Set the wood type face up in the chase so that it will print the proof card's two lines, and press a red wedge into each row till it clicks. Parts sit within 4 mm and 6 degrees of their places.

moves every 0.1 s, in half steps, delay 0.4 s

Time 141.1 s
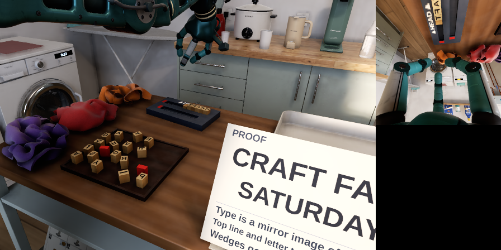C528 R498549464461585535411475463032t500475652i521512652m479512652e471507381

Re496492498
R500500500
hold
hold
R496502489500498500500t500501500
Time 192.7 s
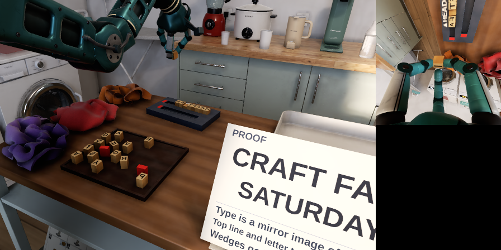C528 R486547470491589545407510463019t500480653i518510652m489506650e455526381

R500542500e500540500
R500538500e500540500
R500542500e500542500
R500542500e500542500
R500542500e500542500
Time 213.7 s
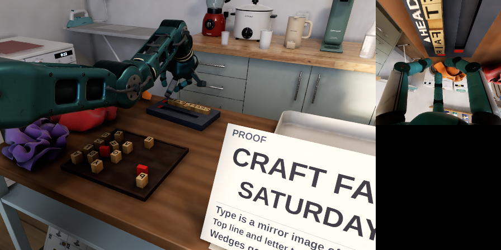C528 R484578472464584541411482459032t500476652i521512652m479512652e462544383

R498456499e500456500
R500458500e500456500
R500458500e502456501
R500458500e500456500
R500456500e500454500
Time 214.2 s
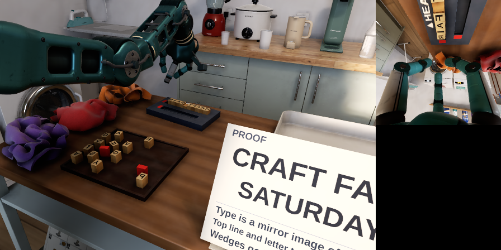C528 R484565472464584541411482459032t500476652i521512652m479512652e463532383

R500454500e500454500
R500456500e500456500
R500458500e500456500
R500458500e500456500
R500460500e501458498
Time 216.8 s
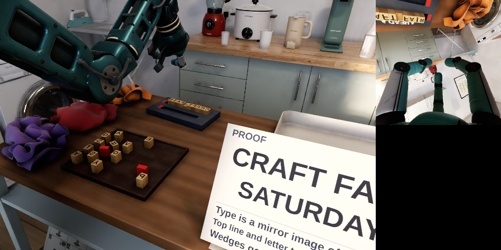C528 R485548458493556582442431543032t500476652i521512652m479512652e455537366

R486524424525580557500
R487522422526580560500
R486524419524578563500
R484524418524578563500
R484524418521576564500
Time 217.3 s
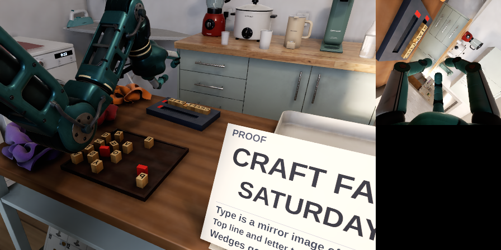C528 R483553440536544583517410540032t500476652i521512652m479512652e446552351

R484524418521576566500
R484526418521576566500
R485528421519576565500
R486528424519576565500
R490526425521576564500
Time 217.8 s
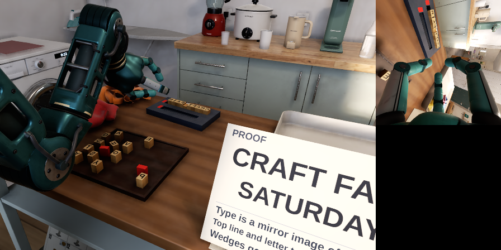C528 R479560418559556558574434487032t500476652i521512652m479512652e440560337

R493524427522578563500
R498522431522580563500
R502522433522580558500
R503522434523578556500
R504522438522572549500
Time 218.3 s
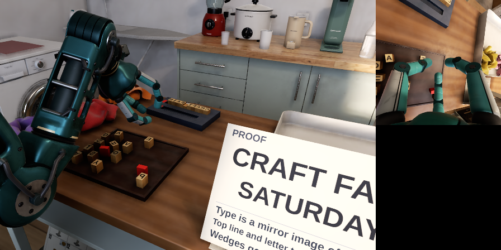C528 R475567397548582532567489427032t500476652i521512652m479512652e437564324

R502522446519564541500
R501520459512550532500
R500516471510536522500
R499512487504520511500
R500510496
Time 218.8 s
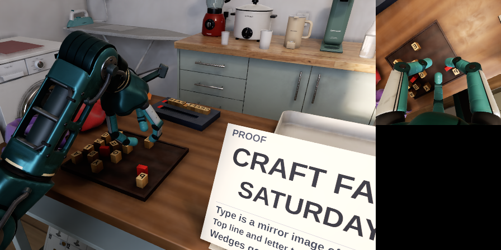C528 R475573379520594526499527404032t500476652i521512652m479512652e429565309

R500508500
hold
R500502500500500500500
hold
hold
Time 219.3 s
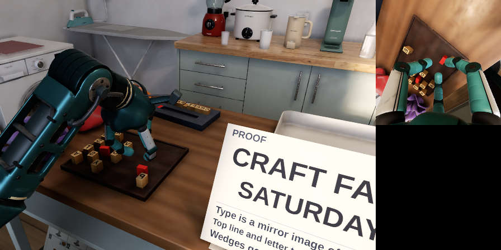C528 R474576373511595529467531411032t500476652i521512652m479512652e423565303

R501516507
R502532514
R503538512500498500500
R504534506
R501528503
R500524500
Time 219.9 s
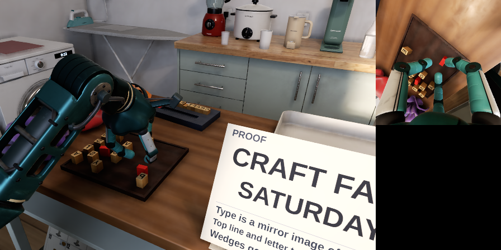C528 R475579374511595529467531411032t500476652i521512652m479512652e422565303

R498516499
R500510500
hold
R500502500
hold
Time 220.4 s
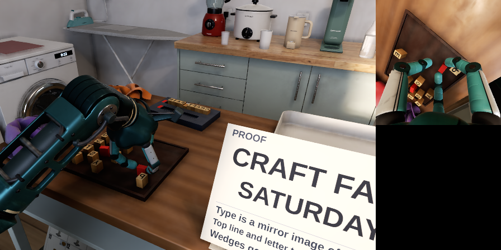C528 R475587375510595529468531410032t500476652i521512652m479512652e420565301

hold
Rt500502500i498499500m502499500
Rt500504500i496498500m504498500
hold
Rt500504500i496498500m504498500
Rt500504500i499500500m501500500
Rt500504501
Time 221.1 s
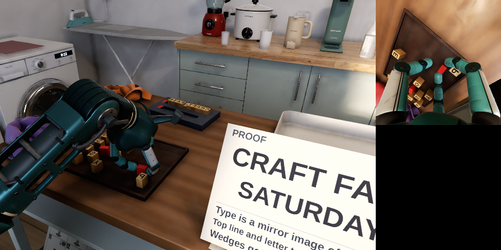C528 R475588375511595529468531410030t500477652i521512652m480512652e420564300

Rt500501499i496498498m504498498
Rt500502498i493496497m507496497
R500496500i493496497m507496497
R500488500
R500472500
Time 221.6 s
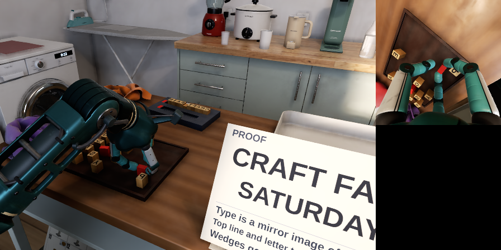C528 R475588375510595529468531410023t500483652i519511653m482510653e420564300

R503458503
R511450516
R520450533
R538464563
R551484586
R558502596
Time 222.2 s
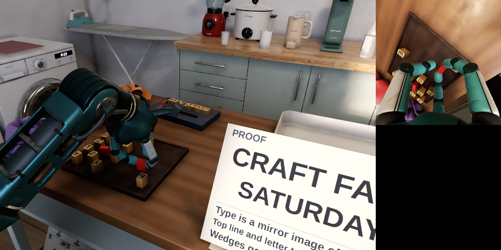C528 R475582375511595529468531411020t500485650i518510652m483510652e422565302

R554514590
R537532560
R519548531
R507552510
R501544503
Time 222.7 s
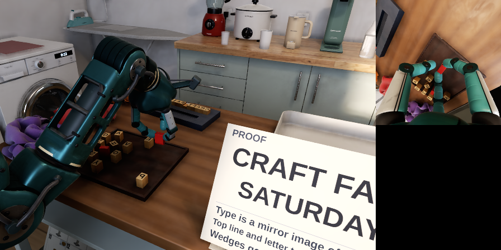C528 R485575392510595529468530410020t500485650i518510652m483510652e438564320

R500530500
R500516500
R500508500
hold
hold
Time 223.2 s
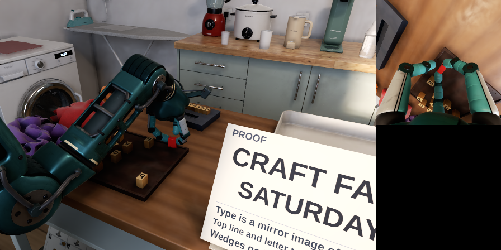C528 R491586401510595529468531410020t500485650i518510652m483510652e440563323

hold
hold
hold
hold
hold
hold
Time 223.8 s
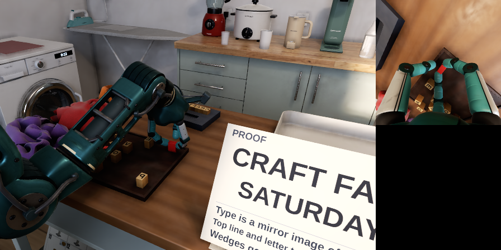C528 R491588401510595529468531410020t500485650i518510652m483510652e440564322

hold
R500502500
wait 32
R500500500
Rt500498500i496498498m503498498
Rt500494502i501500500m499501500
R501498503t500492502i503502500m496502500
Ri504502500m496502500
R499498502
R500492500t500498500i501501500
R500484500t500499500
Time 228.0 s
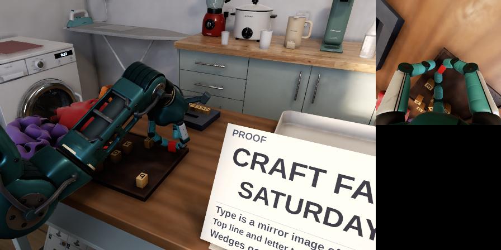C528 R491588401510595529468531410023t500482651i518510652m482510652e440564322

R498472499497494497500
R494464499493486490500
R482470501487464475500
R471482500480444461500
R465488500476428450500
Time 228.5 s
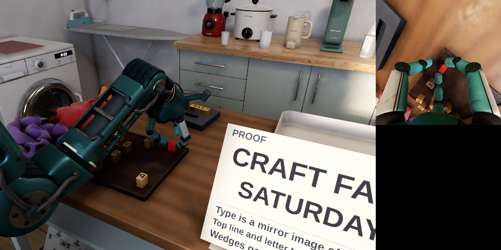C528 R491586402511595529468531410032t500476652i521512652m479512652e440563323

R465488500476422445500
R470490499475420443500
R473492501476420441500
R479490504479420440500
R480490504480422438500
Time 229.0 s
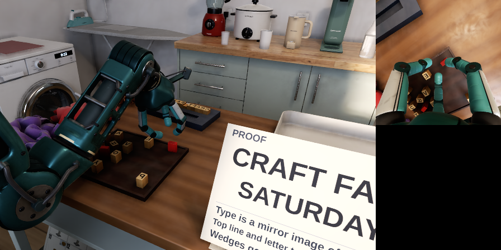C528 R487580401523594524503524403032t500476652i521512652m478512652e440563325

R481488507480422436500
R483488510480422436500
R481490507480424436500
R480492506480424438500
R475494506478422437500
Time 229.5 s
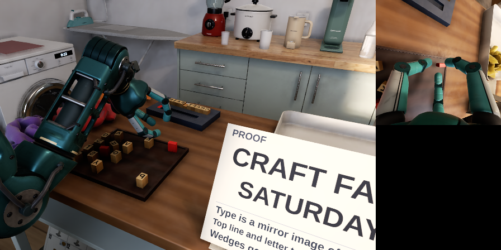C528 R480576402554576535573478436032t500476652i521512652m478512652e435564321

R475496506476422437500
R472498505473422438500
R470500504472424439500
R469502501472422441500
R468504499469422442500
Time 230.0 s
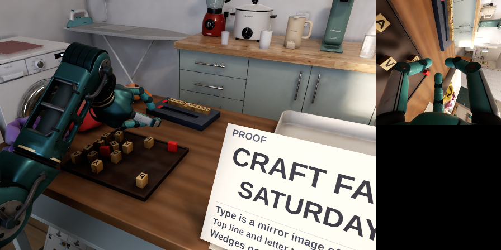C528 R475573405556552565568427499032t500476652i521512652m478512652e432565316

R469506497466422443500
R469506497464422444500
R469508495462422448500
R471508491459420449500
R473510488456420452500
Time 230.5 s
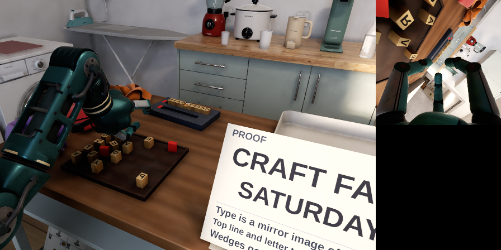C528 R466573406528547584503412548032t500476652i521512652m478512652e430565314

R472508485455420454500
R472506483453420457500
R473504481450420460500
R474500480448418464500
R476498476448420465500
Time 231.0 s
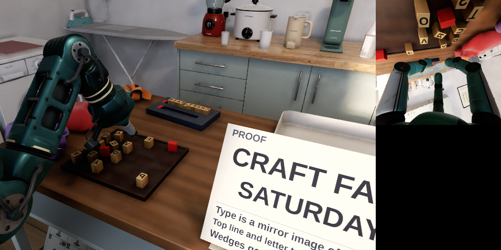C528 R458575403497570572429448548032t500476652i521512652m478512652e432565319

R479498473450428471500
R482498472453438477500
R488500477464454484500
R493502481474468489500
R496506489485482495500
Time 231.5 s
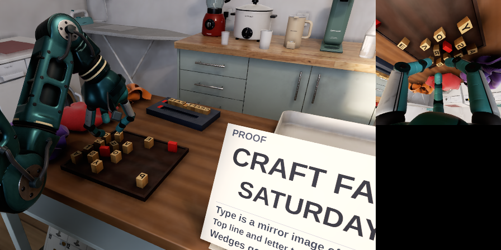C528 R451576397490596527401491495032t500476652i521512652m478512652e432562331

R500508496
R501506498
R501504498
R500502500
hold
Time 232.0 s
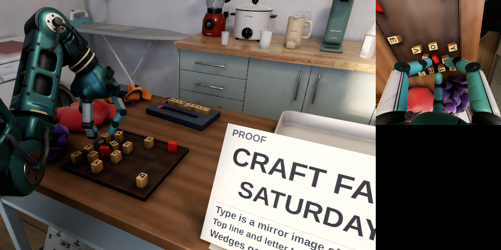C528 R448577391499600495409498460032t500476652i521512652m478512652e430561336

hold
R500516500
R500532500
R499540497500502500500
R500536500
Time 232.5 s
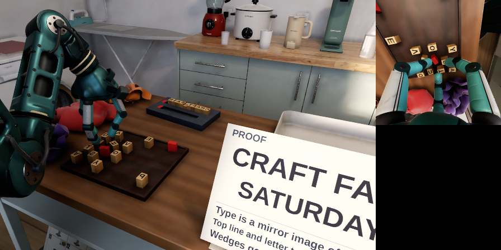C528 R448578390499600494409497459032t500476652i521512652m478512652e430561335

R500530500
R500524500
R500516500
R500510500
hold
